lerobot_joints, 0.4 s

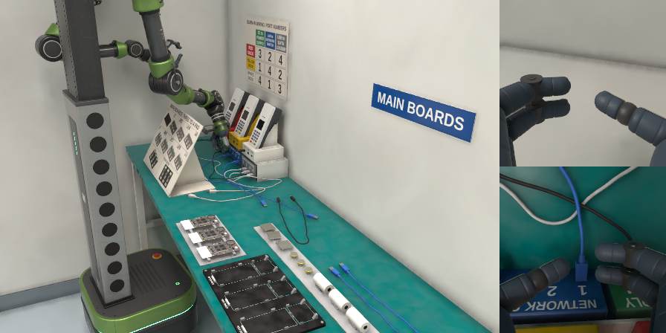R joints -31 6 66 -32 -89 -53, 430 -74 845, 6 8 -99, -2 100 8, 22, tips 0 -20 130, 12 19 131, -12 18 131. L joints 1 -51 142 -1 -31 1, 391 231 1262, 98 3 19, 19 1 -98, 21, tips 0 19 129, 12 -19 130, -12 -18 131. Torso joints 842. Base. Camera -471 -1793 1557, 48 79 -38, 85 -52 0
{"right_j1.pos": -30.7, "right_j2.pos": 5.9, "right_j3.pos": 66.0, "right_j4.pos": -31.8, "right_j5.pos": -88.8, "right_j6.pos": -53.3, "right_grip.pos": 17, "right_thumb_x.pos": 0.0, "right_thumb_y.pos": -20.0, "right_thumb_z.pos": 129.6, "right_index_x.pos": 11.5, "right_index_y.pos": 19.1, "right_index_z.pos": 130.9, "right_middle_x.pos": -11.5, "right_middle_y.pos": 18.2, "right_middle_z.pos": 131.0, "left_j1.pos": 1.4, "left_j2.pos": -50.5, "left_j3.pos": 142.3, "left_j4.pos": -1.0, "left_j5.pos": -30.8, "left_j6.pos": 1.0, "left_grip.pos": 16, "left_thumb_x.pos": 0.0, "left_thumb_y.pos": 19.3, "left_thumb_z.pos": 129.1, "left_index_x.pos": 11.5, "left_index_y.pos": -18.9, "left_index_z.pos": 130.4, "left_middle_x.pos": -11.5, "left_middle_y.pos": -18.3, "left_middle_z.pos": 130.5, "t1.pos": 841.8, "forward.pos": 0.0, "left.pos": 0.0, "turn_left.pos": 0.0}

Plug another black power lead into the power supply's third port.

{"right_j1.pos": -30.2, "right_j2.pos": 5.6, "right_j3.pos": 67.4, "right_j4.pos": -29.9, "right_j5.pos": -92.8, "right_j6.pos": -49.0, "right_grip.pos": 17, "right_thumb_x.pos": 0.0, "right_thumb_y.pos": -20.0, "right_thumb_z.pos": 129.5, "right_index_x.pos": 11.5, "right_index_y.pos": 18.9, "right_index_z.pos": 130.7, "right_middle_x.pos": -11.5, "right_middle_y.pos": 18.1, "right_middle_z.pos": 131.0, "left_j1.pos": 1.4, "left_j2.pos": -50.5, "left_j3.pos": 142.3, "left_j4.pos": -1.0, "left_j5.pos": -30.8, "left_j6.pos": 1.0, "left_grip.pos": 17, "left_thumb_x.pos": 0.0, "left_thumb_y.pos": 19.8, "left_thumb_z.pos": 128.4, "left_index_x.pos": 11.5, "left_index_y.pos": -18.9, "left_index_z.pos": 130.3, "left_middle_x.pos": -11.5, "left_middle_y.pos": -19.1, "left_middle_z.pos": 130.6, "t1.pos": 841.8, "forward.pos": 0.1, "left.pos": 0.0, "turn_left.pos": 0.0}
